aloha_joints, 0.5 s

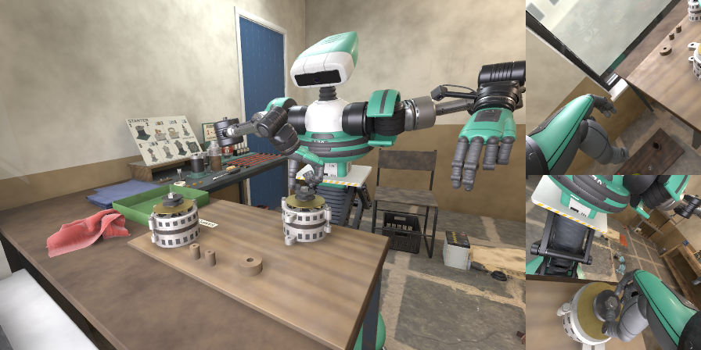R joints 93 13 -79 81 119 -92 -78, 402 70 146, 0 0 -100, -85 52 0, 16, tips 17 25 107, 17 69 107, 7 43 74, -10 40 66, -21 39 60. L joints 75 113 -55 122 104 -59 0, 400 418 221, 1 0 -100, -98 22 -1, 68, tips 15 -5 124, 24 -88 125, 6 -88 125, -10 -40 66, -21 -39 59. Torso joints 224. Base. Camera 1018 360 371, -79 -56 -25, -57 82 -5
[1.304, 1.973, -0.955, 2.133, 1.821, -1.023, 0.003, 0.70, 0.015, -0.005, 0.124, 0.024, -0.088, 0.125, 0.006, -0.088, 0.125, -0.010, -0.040, 0.066, -0.021, -0.039, 0.059, 1.620, 0.229, -1.383, 1.413, 2.083, -1.603, -1.369, 0.17, 0.017, 0.025, 0.107, 0.017, 0.069, 0.107, 0.007, 0.043, 0.074, -0.010, 0.040, 0.066, -0.021, 0.039, 0.060, 0.224, 0.000, 0.000, 0.000]

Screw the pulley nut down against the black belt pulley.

[1.304, 1.973, -0.957, 2.131, 1.824, -1.022, 0.000, 0.71, 0.015, -0.005, 0.124, 0.023, -0.088, 0.125, 0.006, -0.088, 0.125, -0.010, -0.040, 0.066, -0.021, -0.040, 0.059, 1.635, 0.159, -1.397, 1.327, 2.100, -1.710, -1.533, 0.17, 0.017, 0.024, 0.107, 0.017, 0.069, 0.107, 0.007, 0.043, 0.074, -0.010, 0.040, 0.066, -0.021, 0.039, 0.060, 0.224, 0.000, 0.000, 0.000]
